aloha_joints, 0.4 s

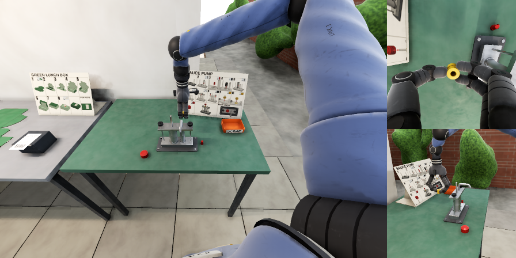R joints 121 33 -128 102 -66 22 -3, 782 -222 115, -1 0 -100, -93 37 1, 15, tips 0 -19 157, 15 18 160, -15 18 159. Torso joints 604. Camera 135 -36 606, 69 -26 -67, -36 -93 0
[2.115, 0.574, -2.228, 1.788, -1.149, 0.376, -0.055, 0.10, 0.000, -0.019, 0.157, 0.015, 0.018, 0.160, -0.015, 0.018, 0.159, 0.604]

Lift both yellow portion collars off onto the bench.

[1.974, 0.596, -2.210, 1.725, -1.127, 0.263, -0.115, 0.00, 0.000, -0.008, 0.151, 0.015, 0.008, 0.155, -0.015, 0.009, 0.155, 0.604]
